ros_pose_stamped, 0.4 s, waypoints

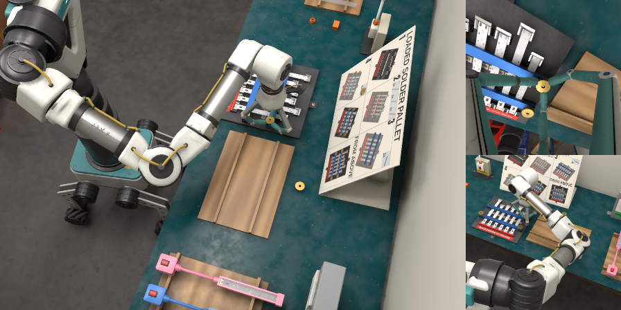R 622 -56 8, -1 0 -100, -22 -98 0, 18, tips 0 -16 166, 14 8 166, -13 8 166. Base. Camera 674 -792 1253, -10 45 -89, 99 15 -4
pose: {position: {x: 0.6216, y: -0.0560, z: 0.0084}, orientation: {x: -0.994, y: 0.109, z: 0.003, w: 0.001}}
gripper: {position: 0.0184}
thumb: {thumb_x: 0.0000, thumb_y: -0.0159, thumb_z: 0.1662}
index: {index_x: 0.0136, index_y: 0.0079, index_z: 0.1659}
middle: {middle_x: -0.0128, middle_y: 0.0082, middle_z: 0.1659}
base: {forward: 0.0000, left: 0.0000, turn_left: 0.000}

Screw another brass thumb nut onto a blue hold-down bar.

pose: {position: {x: 0.6221, y: -0.0556, z: 0.0091}, orientation: {x: -0.993, y: 0.121, z: 0.000, w: 0.001}}
gripper: {position: 0.0214}
thumb: {thumb_x: 0.0000, thumb_y: -0.0179, thumb_z: 0.1666}
index: {index_x: 0.0151, index_y: 0.0084, index_z: 0.1664}
middle: {middle_x: -0.0145, middle_y: 0.0086, middle_z: 0.1664}
base: {forward: 0.0000, left: 0.0001, turn_left: 0.000}
